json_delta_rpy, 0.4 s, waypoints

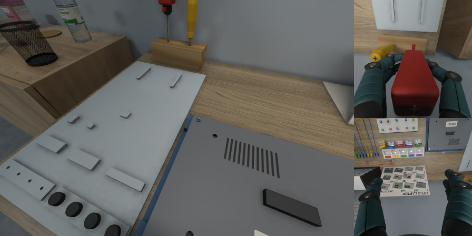R 398 -388 484, 0 0 -100, 0 100 0, 126, tips 0 -75 146, 12 74 147, -12 74 147. L 653 250 199, -1 2 -100, 1 100 2, 35, tips 0 27 145, 12 -25 146, -12 -25 146. Base. Head 22 49. Camera 179 29 237, 61 24 -75, 37 -93 0

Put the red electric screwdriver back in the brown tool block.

{"right": {"position": {"x": -0.5, "y": 0.0, "z": 0.3}, "rotation": {"roll": 0.1, "pitch": -0.1, "yaw": 0.0}}, "left": {"position": {"x": -0.6, "y": -0.4, "z": -23.7}, "rotation": {"roll": -0.3, "pitch": -0.7, "yaw": 0.5}, "grip": 0.16, "thumb": {"thumb_x": 0.0, "thumb_y": -45.9, "thumb_z": -27.0}, "index": {"index_x": 0.0, "index_y": 37.0, "index_z": -17.0}, "middle": {"middle_x": 0.0, "middle_y": 37.2, "middle_z": -17.2}}, "base": {"forward": -0.2, "left": -0.1, "turn_left": 0.0}}
